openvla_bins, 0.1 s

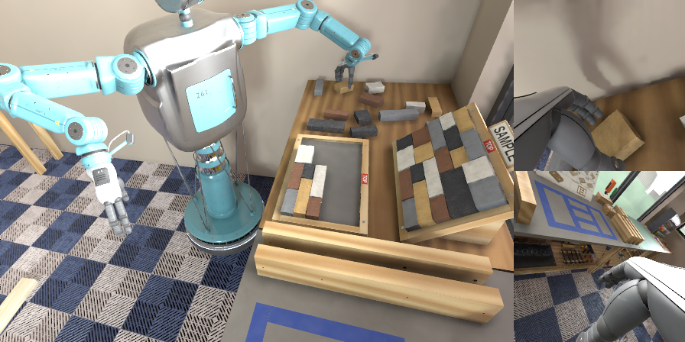R -337 108 755, 10 74 67, 32 61 -72, 96, tips 15 -12 123, 21 106 124, 4 106 125. L 428 -436 1437, 10 73 67, 34 61 -71, 69, tips 16 -5 125, 22 -89 126, 4 -88 126. Base. Camera 715, -10 -74 -67

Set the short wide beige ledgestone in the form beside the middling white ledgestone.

128 128 128 128 128 128 255 128 128 128 128 128 128 128 128 128 128 131 130 128 128 128 161 128 127 128 128 129 128 128 129 128 128 128 128
